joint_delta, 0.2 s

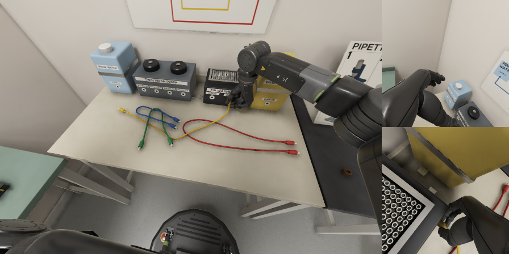R joints 95 16 -89 64 -96 89 -44, 610 -51 50, 3 57 -82, 8 -82 -57, 8, tips 15 35 124, 24 61 125, 6 56 125, -10 42 56, -22 42 51. L joints 14 130 42 121 88 -92 140, 405 328 466, 77 -9 -64, -17 -98 -7, 96, tips 15 12 123, 21 -106 124, 4 -106 125, -13 -107 122, -28 -104 102. Torso joints 207. Base. Head 12 46. Camera 132 17 484, 58 14 -80, 20 -98 -2

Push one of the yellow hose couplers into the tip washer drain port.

R503495501484498498492492t503527488i498487495m499488493r500500500l500500500 L499500500499499501500500 B500500500
